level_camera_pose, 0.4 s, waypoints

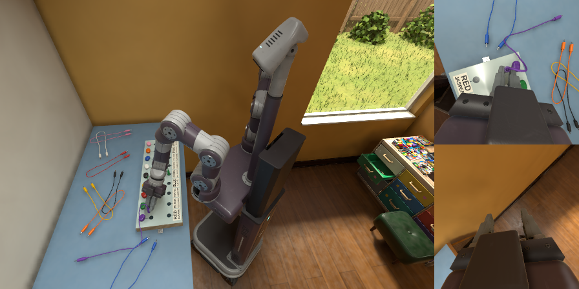R 317 783 1181, 12 84 54, 90 13 -41, 60. L -268 920 495, -24 82 -53, -94 -7 32, 12. Base. Camera 1043, 3 70 71, 100 -5 0
R579696545512584554590513459060 L433730374476582447406493532012 B500500500

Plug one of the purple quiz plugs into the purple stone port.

L433736375479582447407500536000
